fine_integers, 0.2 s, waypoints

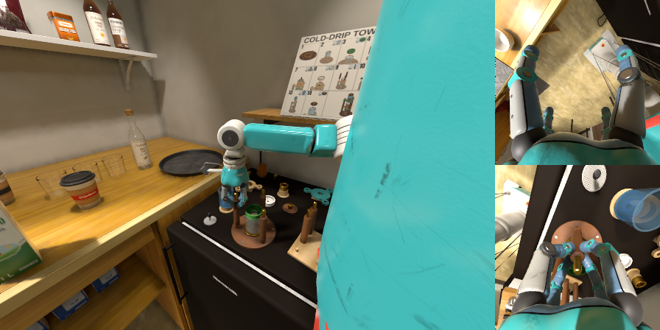R 382 -417 122, 1 -1 -100, -28 -96 1, 16, tips 0 -14 123, 14 0 123, 0 16 123, -16 0 123. L 478 103 428, 0 0 -100, 0 -100 0, 126, tips 0 73 123, 73 0 123, 0 -73 123, -73 0 123. Base. Head -58 25. Camera 125 -78 445, 48 -77 -42, -85 -53 0
38185,-41708,12193,30991,-4425,171,1633,0,-1386,12268,1381,0,12318,0,1588,12299,-1587,0,12306,47804,10313,42760,-31415,2,28,12610,0,7271,12312,7281,0,12308,0,-7278,12309,-7279,0,12308,0,0,0,-10099,4362

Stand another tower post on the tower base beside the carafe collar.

38222,-41735,11506,30994,-4419,177,153,0,-752,11915,381,0,11826,-100,586,11806,-575,0,11832,47811,10323,42759,-31416,1,14,12610,0,7274,12311,7281,0,12307,0,-7281,12308,-7280,0,12308,-11,-1,0,-10092,4361
